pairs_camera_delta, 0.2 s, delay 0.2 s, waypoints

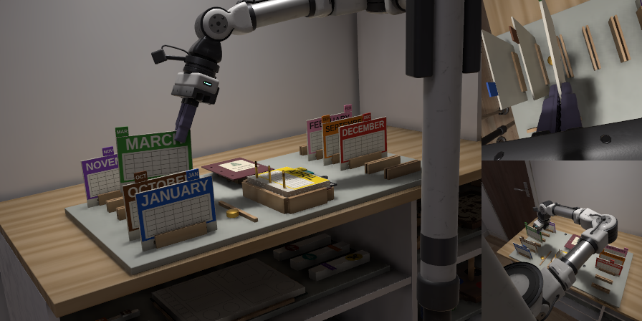R -118 -49 1166, -30 96 0, -45 -14 88, 2. Base. Camera 418, -8 -96 -26

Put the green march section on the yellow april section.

position x=+38 y=-25 z=+4 rotation rx=-12.7 ry=+11.5 rz=+6.3 grip=-2 | base forward=+0 left=+0 turn_left=+0.0
